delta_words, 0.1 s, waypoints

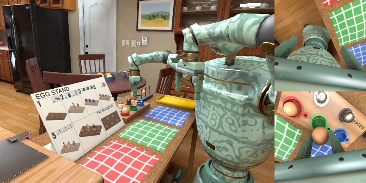R -9 332 1107, 1 100 0, -27 0 96, 40. L 203 189 681, 0 100 0, -37 0 93, 110. Base. Camera 1252, 1 28 96, 100 -4 0

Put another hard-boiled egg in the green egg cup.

R left 1 down 41 near 5 ccw 1 close 2 L right 0 B499500500
